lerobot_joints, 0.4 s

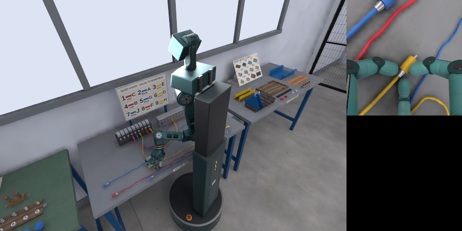R joints -53 -16 125 36 -103 48, 187 273 7, 24 51 -83, 96 0 28, 21, tips 0 -19 136, 16 9 137, -16 9 136. Torso joints 718. Base. Camera -491 653 1030, 57 -55 -62, -73 -68 -8
{"j1.pos": -53.0, "j2.pos": -16.3, "j3.pos": 125.5, "j4.pos": 36.1, "j5.pos": -102.9, "j6.pos": 48.2, "grip.pos": 14, "thumb_x.pos": 0.0, "thumb_y.pos": -19.1, "thumb_z.pos": 136.0, "index_x.pos": 15.7, "index_y.pos": 9.1, "index_z.pos": 136.7, "middle_x.pos": -16.2, "middle_y.pos": 9.4, "middle_z.pos": 136.0, "t1.pos": 717.6, "forward.pos": 0.0, "left.pos": 0.0, "turn_left.pos": 0.0}

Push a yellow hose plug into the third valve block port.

{"j1.pos": -52.8, "j2.pos": -16.2, "j3.pos": 124.9, "j4.pos": 36.2, "j5.pos": -102.6, "j6.pos": 47.8, "grip.pos": 8, "thumb_x.pos": 0.0, "thumb_y.pos": -12.3, "thumb_z.pos": 136.9, "index_x.pos": 13.9, "index_y.pos": 7.8, "index_z.pos": 136.2, "middle_x.pos": -10.6, "middle_y.pos": 6.2, "middle_z.pos": 136.9, "t1.pos": 717.3, "forward.pos": 0.0, "left.pos": 0.0, "turn_left.pos": 0.0}
